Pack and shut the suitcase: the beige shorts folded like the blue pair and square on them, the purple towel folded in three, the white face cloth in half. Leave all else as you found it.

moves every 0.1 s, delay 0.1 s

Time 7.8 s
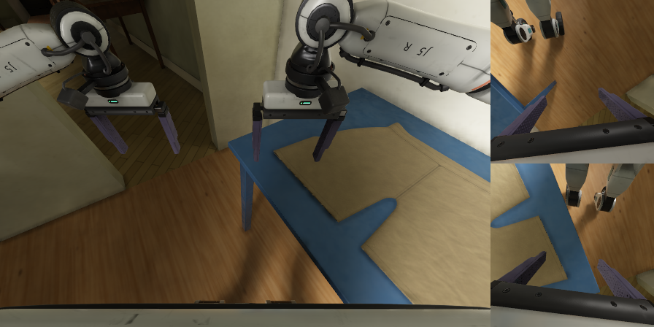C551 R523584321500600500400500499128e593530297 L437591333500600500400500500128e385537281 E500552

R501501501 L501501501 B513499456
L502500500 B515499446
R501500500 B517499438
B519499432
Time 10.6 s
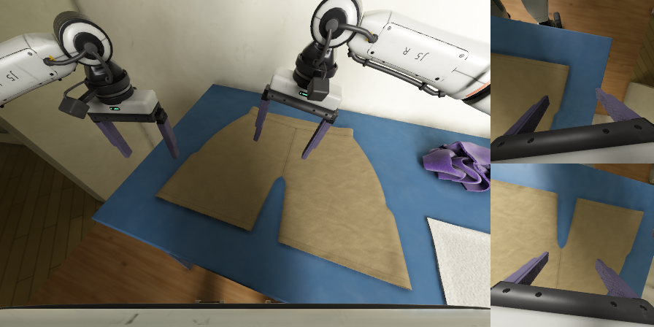C552 R521587334482598501410483540113e596535295 L438594330500600500400500504112e384538279 E500552

R497504517500516507496 L501503497500502500497
R497504517500515507500 L501503497
R497504517499515507497 L501504497500502500496
R497505518499516506500 L500504497
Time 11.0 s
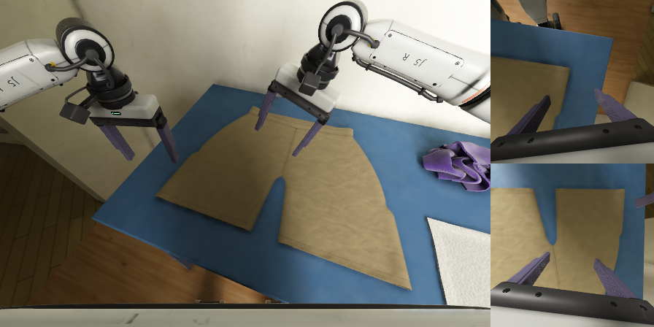C552 R519589342472596505425475561106e597538294 L438596329500600500400500507105e383539279 E500552

R497505518499516506497 L500504497500502500497
R497504517500515507500 L501504497
R497504517500515507496 L502504497499501500497
R497504518499516507500 L501503497499502500500
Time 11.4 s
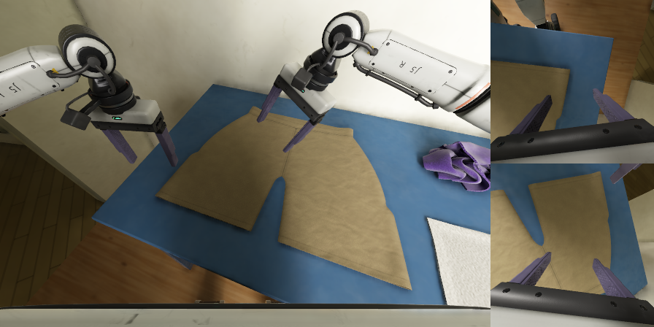C552 R518591350464593511444469577099e598541293 L439597328500600500400500509099e383540278 E500552

R497505518499516507497 L501503497500502500496
R497505518500515507500 L501504497500502500500
R497504518500515507497 L501504497500502500497
R497504518499516507500 L501504497
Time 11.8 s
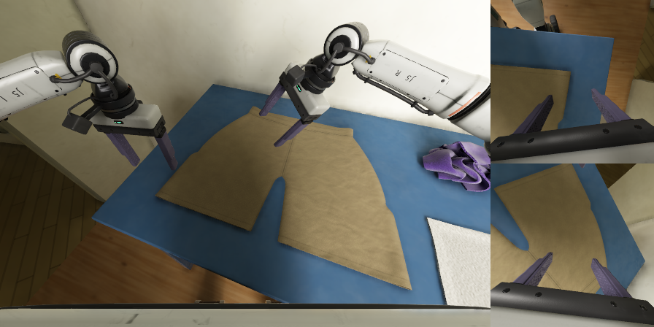C552 R517593358458589519468466588093e598544293 L439599326500600500401500512092e382540278 E500552

R497504517499516507496 L501504497500501500496
R497504517500516507500 L501503497500502500500
R497505518500516507497 L501503496500502500497
R497505518499515507500 L501504496500502500500
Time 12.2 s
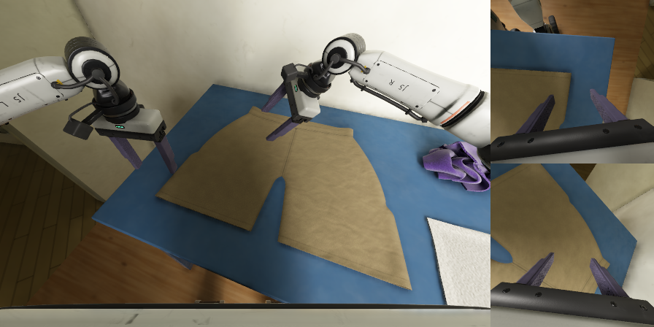C552 R515595366455584529495465594086e598547293 L439601325500600500401500515085e382541277 E500552

R496504517499515507497 L501504497500502500497
R497504517500515506500 L501504498
R497505517500516506497 L501504497500501500496
R497505518499516507500 L500503497500502500500
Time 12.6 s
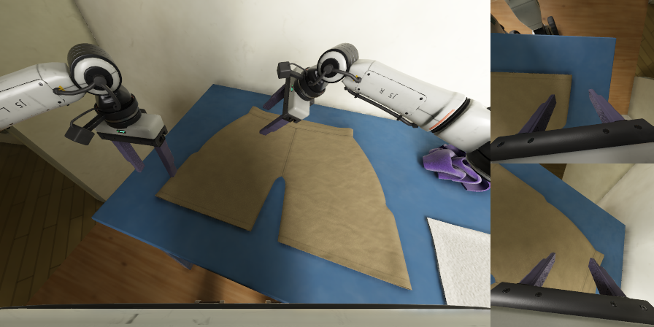C552 R514597374455580539521467592080e596549293 L440602324500600500401500517078e382542277 E500552

R497504518499515507496 L500503497500502500497
R497504518500515507500 L501504497500502500500
R497504517500516507497 L501504497500502500496
R498505517499516507500 L501504497
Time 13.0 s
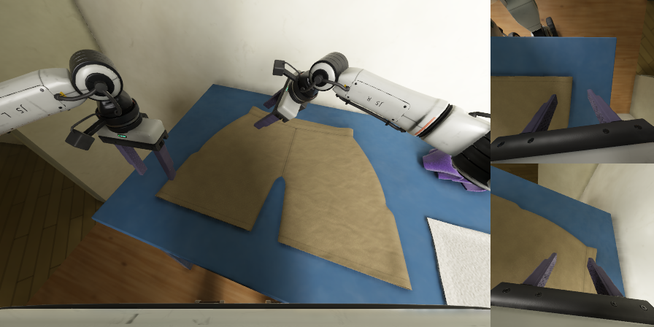C552 R512599382457576548546472585073e593552294 L440604322500600500402500520071e381542276 E500552

R497505517499515506497 L501504497500501500497
R497504518499516506500 L501504497500502500500
R497504518499516507496 L501504497500502500497
R497504518500516507500 L501504497500502500500
